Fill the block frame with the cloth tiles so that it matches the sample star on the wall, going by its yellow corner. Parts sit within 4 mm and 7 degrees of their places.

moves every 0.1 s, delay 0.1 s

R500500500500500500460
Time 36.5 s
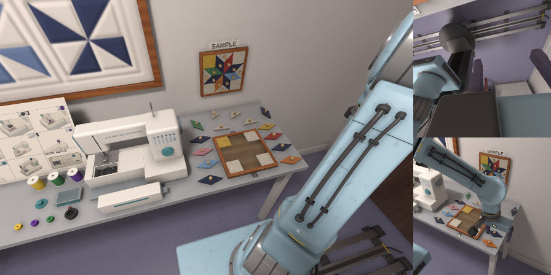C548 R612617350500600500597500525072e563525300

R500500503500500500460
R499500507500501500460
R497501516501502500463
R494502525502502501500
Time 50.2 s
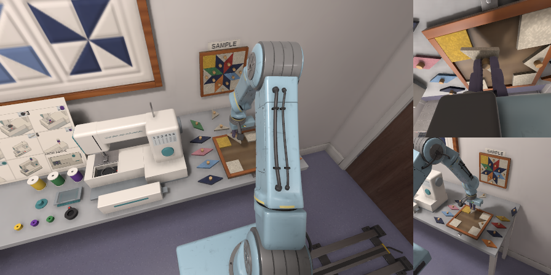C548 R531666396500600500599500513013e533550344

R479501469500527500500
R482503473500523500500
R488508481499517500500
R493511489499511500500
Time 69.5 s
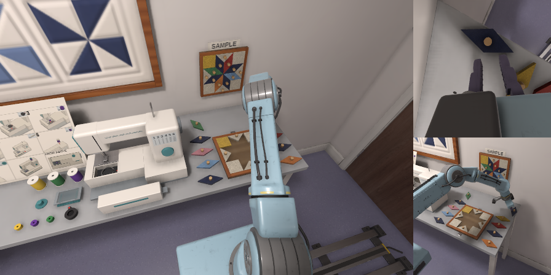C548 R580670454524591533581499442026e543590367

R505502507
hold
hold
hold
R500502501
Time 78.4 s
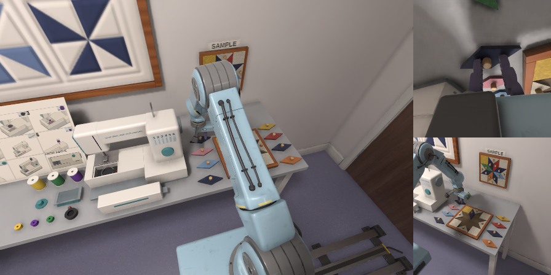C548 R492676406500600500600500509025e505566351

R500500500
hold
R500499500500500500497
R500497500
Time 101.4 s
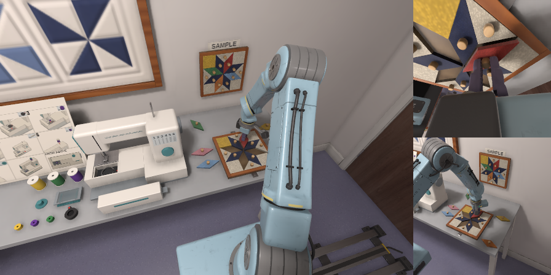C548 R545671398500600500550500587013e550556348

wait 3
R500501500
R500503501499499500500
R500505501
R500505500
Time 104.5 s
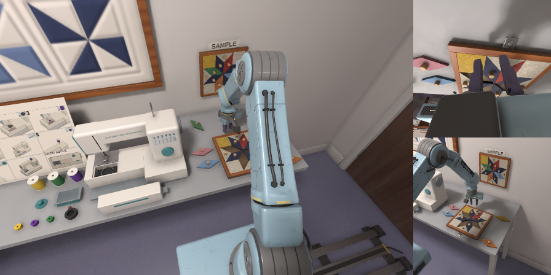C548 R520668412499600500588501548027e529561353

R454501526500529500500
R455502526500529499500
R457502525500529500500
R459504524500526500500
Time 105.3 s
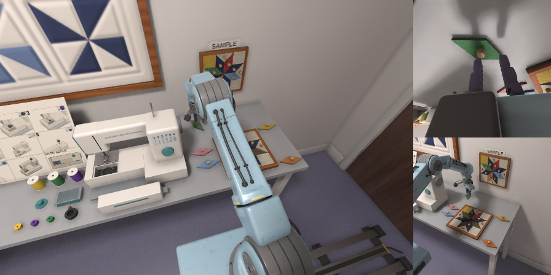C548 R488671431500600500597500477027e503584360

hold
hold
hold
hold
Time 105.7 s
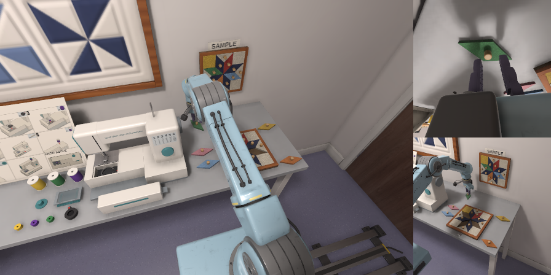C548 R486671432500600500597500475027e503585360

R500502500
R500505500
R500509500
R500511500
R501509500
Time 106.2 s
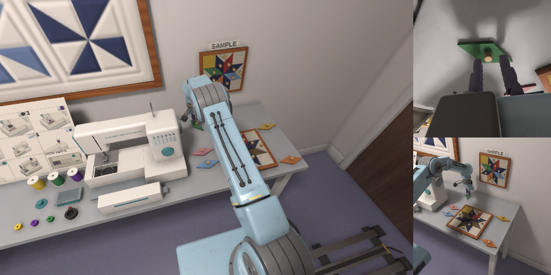C548 R486674432500600500597500475027e503587360

R502506499
R502503499
R501501500
hold
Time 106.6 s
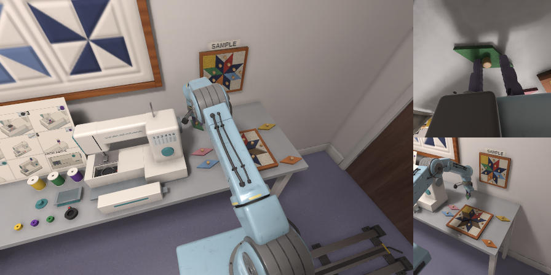C548 R487676432500600500597500475027e503588361

R500500500500500500483
hold
hold
hold
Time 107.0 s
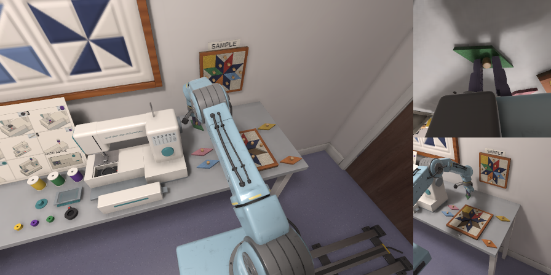C548 R487676432500600500597500475013e503588361

hold
hold
R500498500
R500496500
R500490500
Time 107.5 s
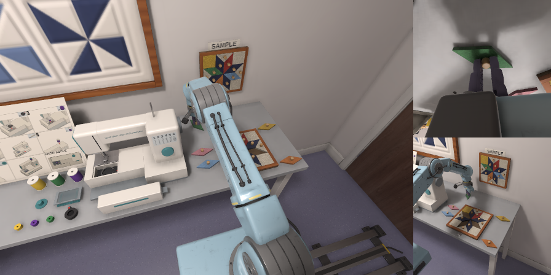C548 R487675432500600500597500475012e503587360

R501484500
R503480497500498500500
R508481491500496500500
R516485483500493500500
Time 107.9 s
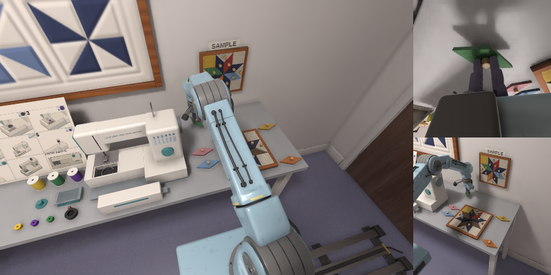C548 R489668430500600501597500478012e504581358

R525491475499489500500
R530496468499485500500
R534498464500483500500
R537499461500483500500
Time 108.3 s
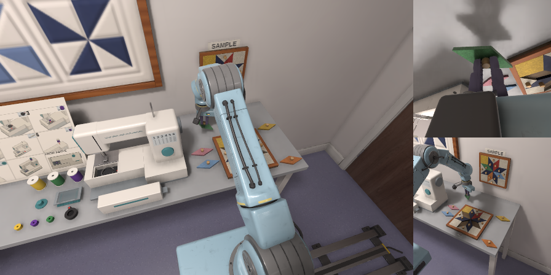C548 R501665417500600500600500498012e512565353

R537500462500483500500
R537500462500483499500
R537499462500483499500
R535500464499483500500
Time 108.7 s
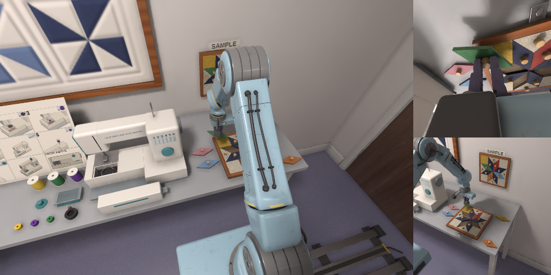C548 R517665400500600501597500524012e524553346

R532502467499485500500
R525506475500489500500
R516511483500492500500
R510512490
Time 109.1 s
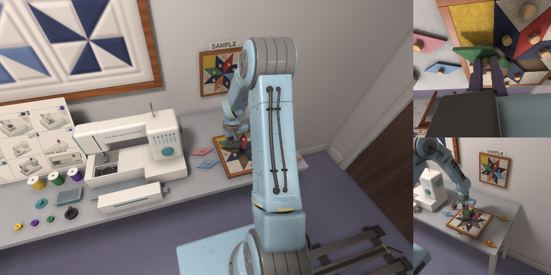C548 R528668388500600500591500541012e532549344

R504510496
R500506499500500500500
hold
hold
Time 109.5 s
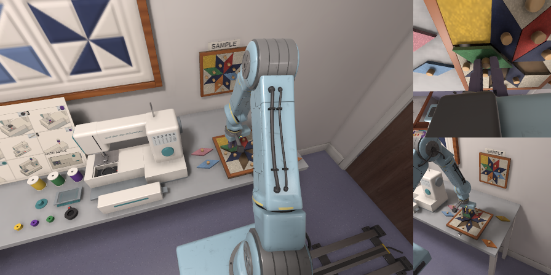C548 R529671387500600500591500542012e533550345

hold
R500501501
hold
R500503500
R500505499
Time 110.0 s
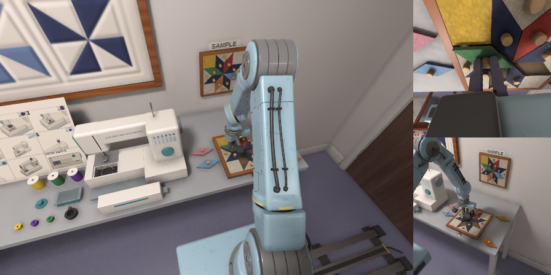C548 R529671388500600500591500542012e533551345

R500506499
R500505500
R500504501
R499503501
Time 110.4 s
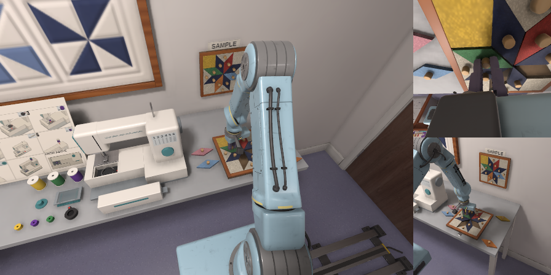C548 R529674387500600500591500542012e533552347

R499503500
hold
R500500500
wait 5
R500500500500500500509
hold
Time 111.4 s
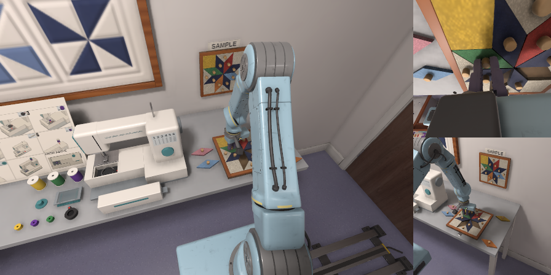C548 R529674387500600500591500542012e533553347

hold
R501500500
hold
R499498499
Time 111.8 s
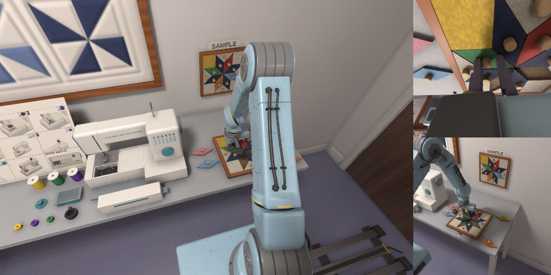C548 R529674387500600500591500542021e533553347

R498493499
R497488498
R497484498500500500505
R491486494
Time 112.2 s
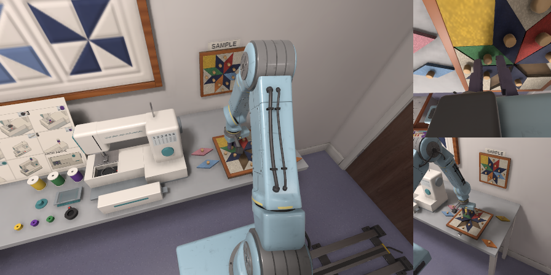C548 R528671387500600500591500542021e532549344

R482492487
R470498479
R460502472500499500500
R456504470
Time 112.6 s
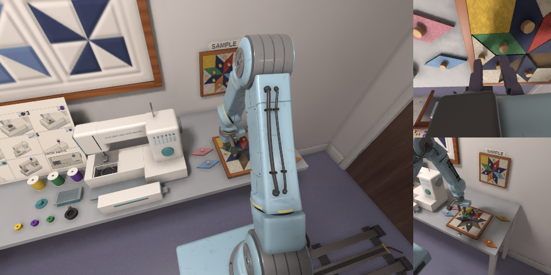C548 R518668380500600500591500542026e524546340

R458507470
R468507477
R479506485
R489503493
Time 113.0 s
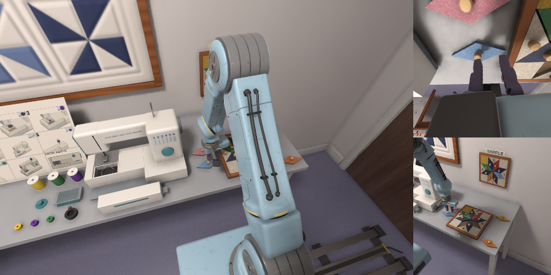C548 R502670369500600501591500542026e513546336

R496501497
hold
hold
hold
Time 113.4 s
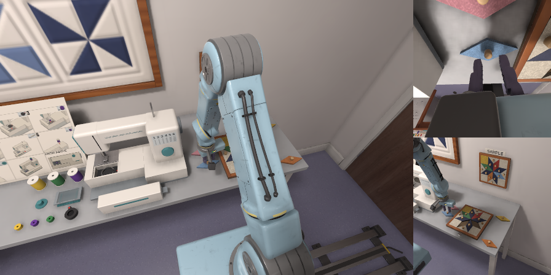C548 R501671368500600500591500542026e512546336

R500502500
R500505501500499500500
R500510501
R500512500
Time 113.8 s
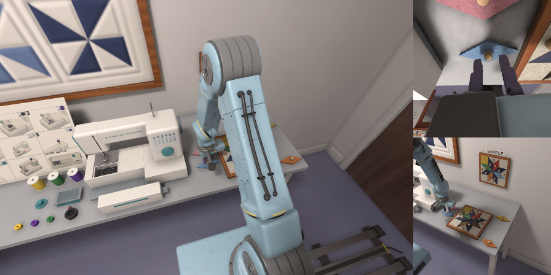C548 R501673368500600500590500543026e512547338

R501510500
R502506501500500500484
R502502501
R501501500
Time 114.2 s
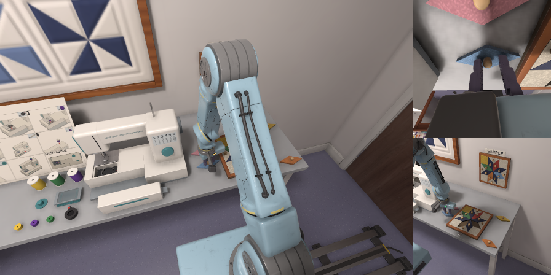C548 R501676369500600500590500543017e511549340

hold
R500500500500500500497
R500497500
R500493500500500500497
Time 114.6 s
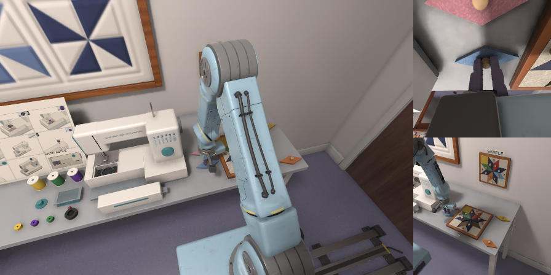C548 R501676369500600500590500543013e511549340

R500487500500501500497
R502482501500501500497
R509481503500502500497
R519483505500504500500
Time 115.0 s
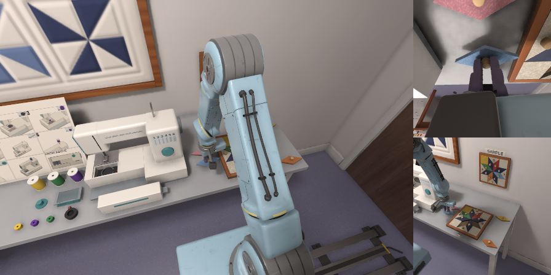C548 R503669369500600500591500542013e514544336

R532488510500508500500
R544493514500511500500
R554498517499513500500
R558500517500514500500
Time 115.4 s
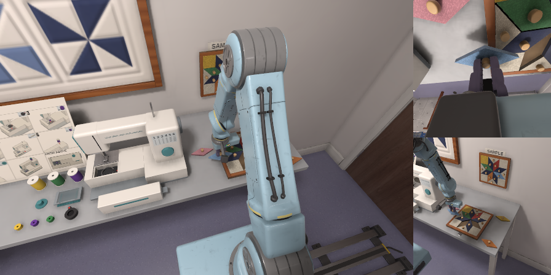C548 R521665374500600500596500527013e526543336

R559500518500514500500
R558500518500514500500
R554502516500513500500
R545504513500511500500
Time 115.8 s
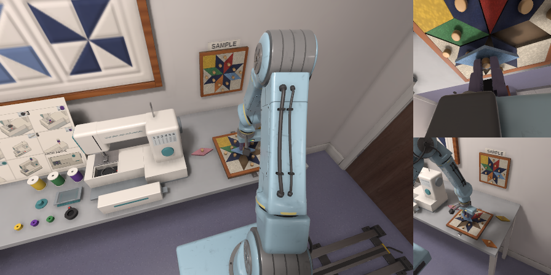C548 R545666381500600500600500507013e540545340

R533508510500508500500
R522512507500505500500
R510510503
R503507501
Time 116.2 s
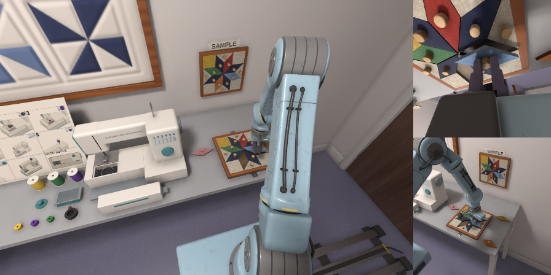C548 R556670384499600500600501499013e547549343

hold
R499501500
hold
hold
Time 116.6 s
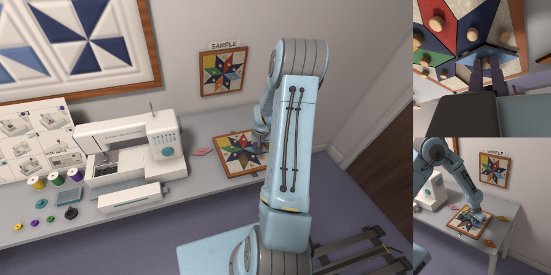C548 R556671384500600500600500499013e547550344

R500501500
hold
R500502501
R500504501
R500506500
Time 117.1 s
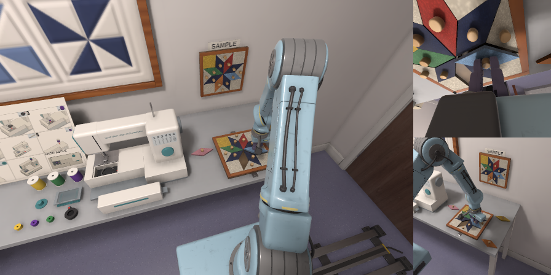C548 R556671385500600500600500499013e547550344

R500506500
R500505500
R501504500
R501503500
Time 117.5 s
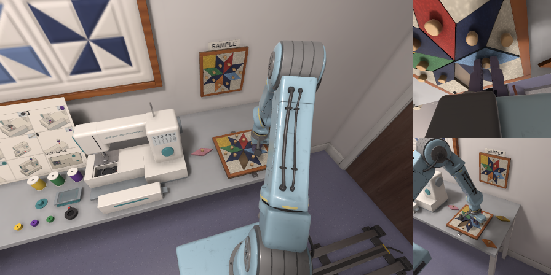C548 R556674385500600500600500499013e547552346

hold
hold
R500501500500500500509
hold
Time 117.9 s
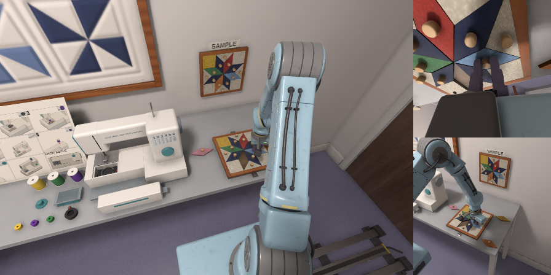C548 R556674385500600500600500499013e548552346

hold
hold
R499499500
R498496500
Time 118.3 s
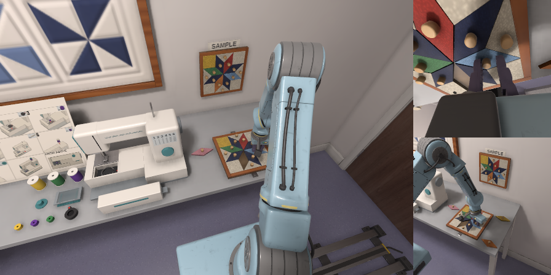C548 R556674385500600500600500499022e547552346

R498491500
R499486500
R501484500500500500505
R506488498
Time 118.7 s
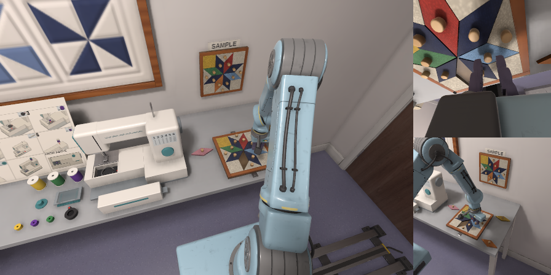C548 R555669385500600500600500499022e547549343

R514494496500501500500
R527498493500502500500
R539500489500502500500
R550502486500502500500
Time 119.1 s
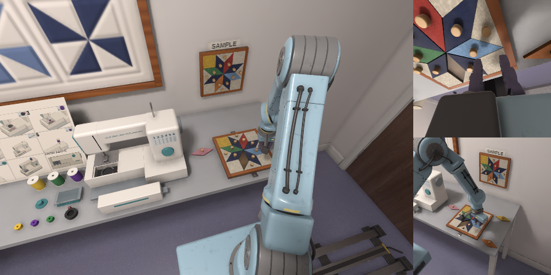C548 R566667381500600500600500496027e553547340

R555503485500502500500
R553506486500503500500
R544507488
R531506491500502499500
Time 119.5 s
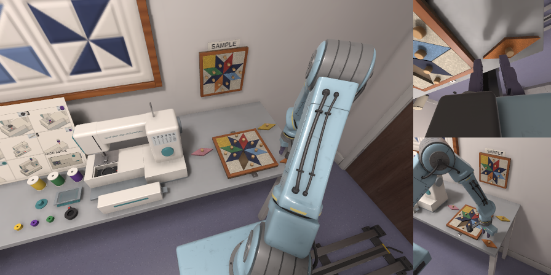C548 R588670375499600500600501493027e568550337

R519504495
R509502498
R503501499
hold
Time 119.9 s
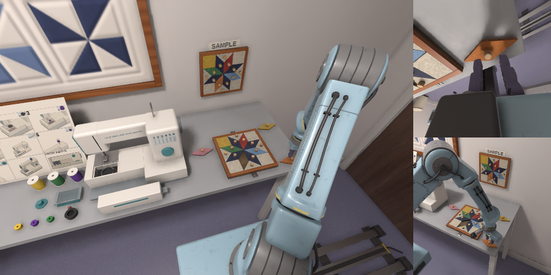C548 R593671374500600500600500492027e571551337

hold
R499502500
R499505501
R499509501
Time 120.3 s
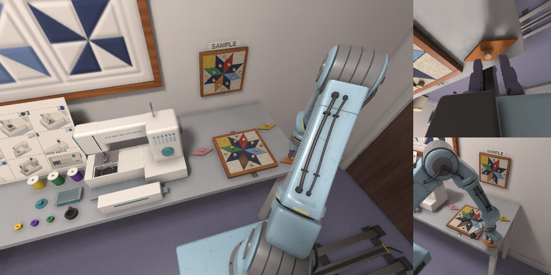C548 R593672374500600500600500492027e571551337

R500512500
R501510500
R502507500500500501483
R502503500
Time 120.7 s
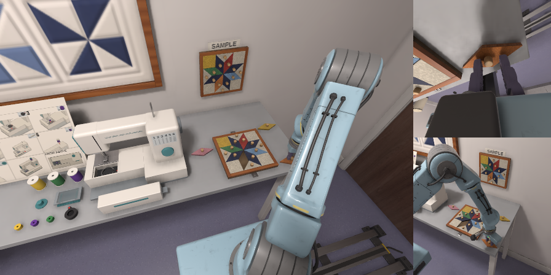C548 R593676374500600500600500492025e573554339

hold
hold
hold
R500497500
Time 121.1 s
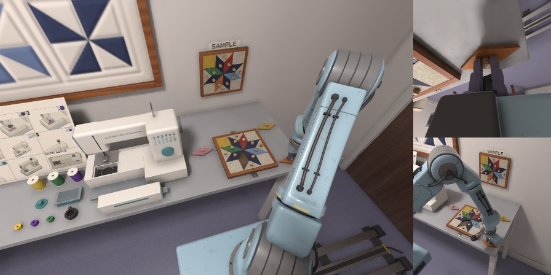C548 R594676374500600500600500492013e574554339

R500493500
R500487500
R499482500500499499500
R493481499500495500500
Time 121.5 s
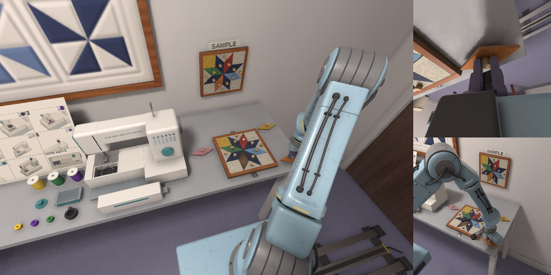C548 R593671374500600500600500492013e572551337

R485482499500490500500
R474488498500482500500
R464493498500475500500
R458497498500471500500
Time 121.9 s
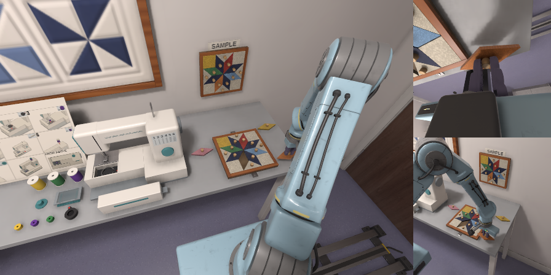C548 R583666373500600500598500518013e567545333

R455499497500469500500
R454500497500468500500
R454500497500468501500
R454500497500468501500
